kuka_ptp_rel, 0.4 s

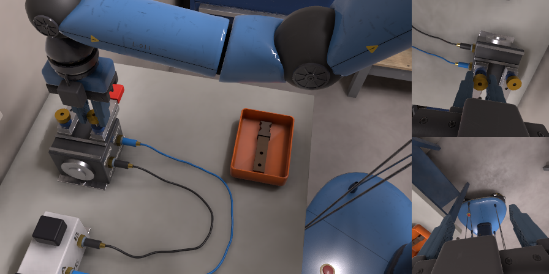R joints -19 22 92 0 -114 19, 528 -64 195, 0 0 -100, 0 -100 0, 94. L joints 26 34 64 0 -98 90, 575 460 150, 0 0 -100, 90 44 0, 25. Torso joints 845. Base. Camera 173 690 721, 33 -45 -83, -79 -61 2

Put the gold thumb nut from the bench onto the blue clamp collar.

R: PTP_REL {A1 0.04, A2 -0.06, A3 0.12, A4 0.02, A5 -0.04, A6 -0.03}
L: PTP_REL {A1 -0.03, A2 0.13, A3 -0.68, A4 -0.01, A5 0.57, A6 0.04}
L: GRIP(0.1)
